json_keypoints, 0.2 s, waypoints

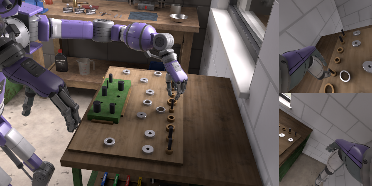R 457 -337 325, 0 0 -100, 100 0 0, 96, tips 15 -12 123, 21 106 124, 4 106 125, -13 107 122. L 683 214 96, 0 0 -100, -77 64 0, 11, tips 15 -28 124, 15 -65 125, 6 -43 74, -10 -40 66. Base. Camera 742 -783 690, -17 84 -51, 97 22 4
{"right": {"points": [456.9, -337.5, 445.4, 399.0, -337.4, 325.4, 515.0, -337.4, 325.5], "thumb": [14.9, -12.0, 123.1], "index": [21.1, 105.6, 124.2], "middle": [3.9, 106.3, 125.3], "ring": [-12.6, 106.7, 121.6]}, "left": {"points": [683.1, 213.8, 215.6, 671.1, 223.6, 95.6, 694.9, 203.8, 95.6], "thumb": [15.1, -28.1, 124.4], "index": [14.9, -64.9, 125.4], "middle": [6.4, -43.4, 74.1], "ring": [-10.1, -40.1, 65.8]}, "base": [0.0, 0.0, 0.000]}

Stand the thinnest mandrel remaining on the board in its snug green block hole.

{"right": {"points": [457.0, -337.4, 445.3, 399.1, -337.3, 325.3, 515.1, -337.3, 325.4]}, "left": {"points": [683.3, 215.2, 197.6, 673.5, 223.1, 77.6, 692.6, 207.2, 77.6], "thumb": [15.1, -33.1, 124.4], "index": [15.9, -59.9, 125.4], "middle": [6.3, -43.7, 73.8], "ring": [-10.2, -40.1, 65.7]}}
